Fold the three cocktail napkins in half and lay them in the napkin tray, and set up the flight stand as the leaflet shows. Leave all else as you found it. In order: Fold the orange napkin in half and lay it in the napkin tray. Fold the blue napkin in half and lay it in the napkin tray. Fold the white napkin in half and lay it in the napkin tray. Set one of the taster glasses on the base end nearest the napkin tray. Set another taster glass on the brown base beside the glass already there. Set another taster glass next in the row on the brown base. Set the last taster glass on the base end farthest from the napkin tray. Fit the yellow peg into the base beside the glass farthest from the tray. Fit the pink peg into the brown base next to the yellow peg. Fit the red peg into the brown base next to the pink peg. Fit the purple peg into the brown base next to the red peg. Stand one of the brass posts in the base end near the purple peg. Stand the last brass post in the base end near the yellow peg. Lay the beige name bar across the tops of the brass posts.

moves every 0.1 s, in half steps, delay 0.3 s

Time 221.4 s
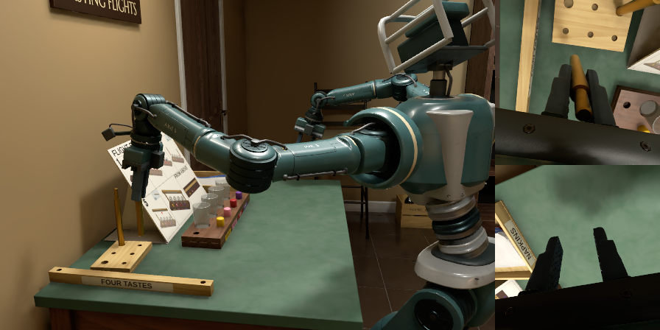C514 R548587651470595508592531475035e635523624 L433574489478597503523502597015e498544442

Re500500500 L565474562499518497500e492488516
L561476564500518500500
L549484576500516500500
L534496592501514498500
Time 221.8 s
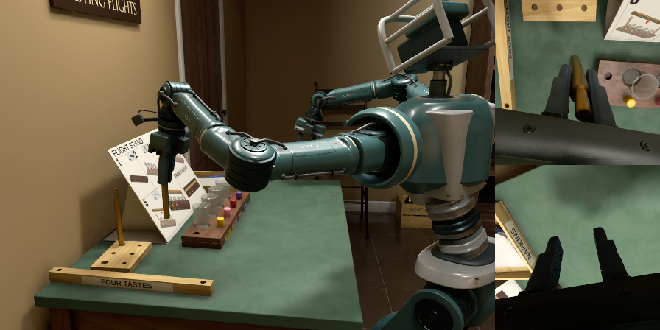C514 R548587651470595508592531475035e635523624 L446569502479598506536502593015e497544443

L525502603501512498500
L523502602500512500500
L524500600500512500500
L526500601501512498500e486484579
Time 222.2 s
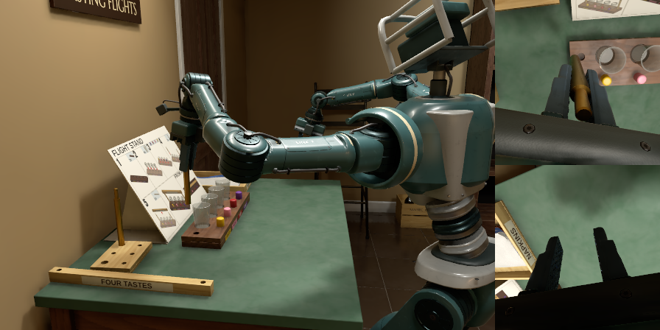C514 R548587651470595508592531475035e635523624 L456566518480598508546502589015e494541451

L525500603501512498500e490484584
L523500602502512501500
L523502602502512501500
L526502601500512500500
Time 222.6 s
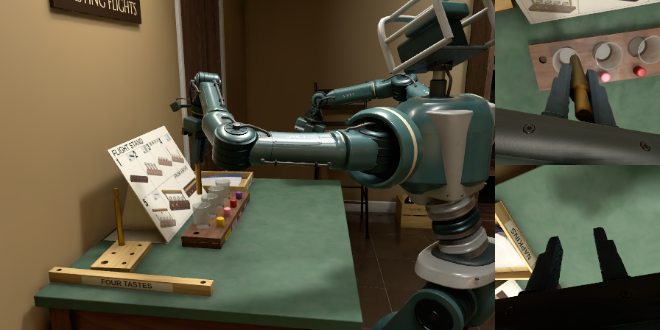C514 R548587652470595508592531475035e635523624 L461566540482598510554502584015e490539468

L526500601500512500500
L526500601502512501500
L524500600502512501500
L524500600500512500500
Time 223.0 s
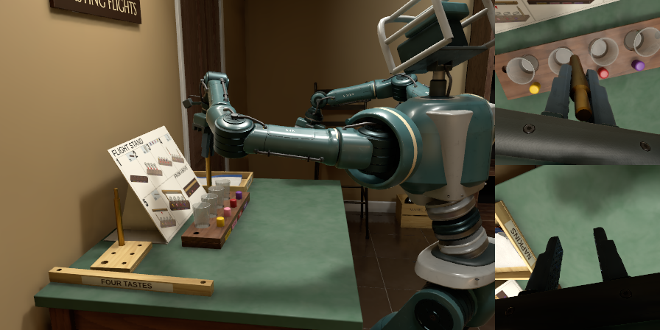C514 R548587652470595508592531475035e635523624 L467566564483598511562502579015e490537491

L526500601500512500500e539484595
L526502599502512501500e545484590
L518506580
L512514557
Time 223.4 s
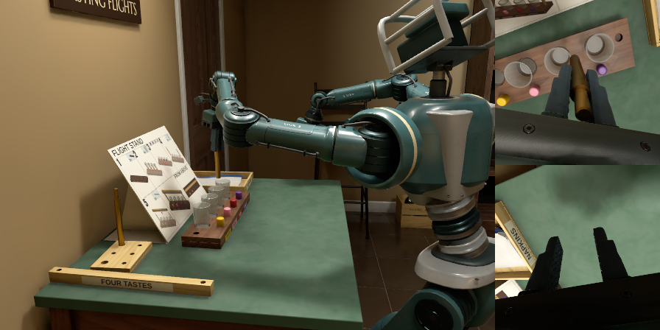C514 R548587652470595508592531475035e635523624 L472566585484598513568502573015e496535511

L507518545
L507522542
L505536529
L503554511
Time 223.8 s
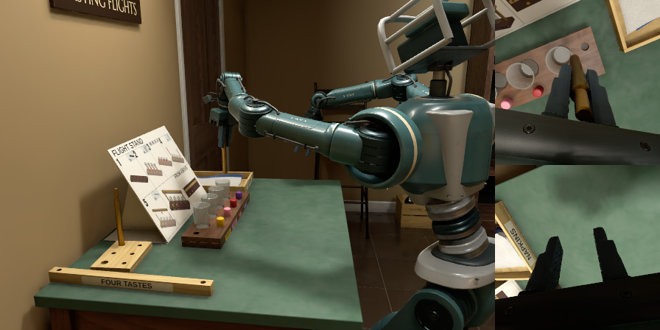C514 R548587652470595508592531475035e635523624 L475568599484598514571501570015e503534522

L499564502
L500562500
L500538500
hold
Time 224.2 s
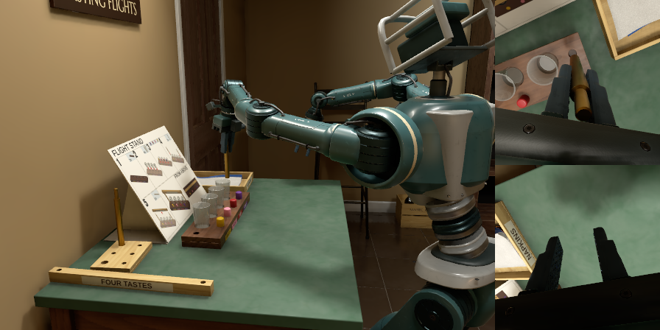C514 R548587652470595508592531475035e635523624 L476575606484598514571502570015e506537528

L500498500
hold
L500500500
L499502497
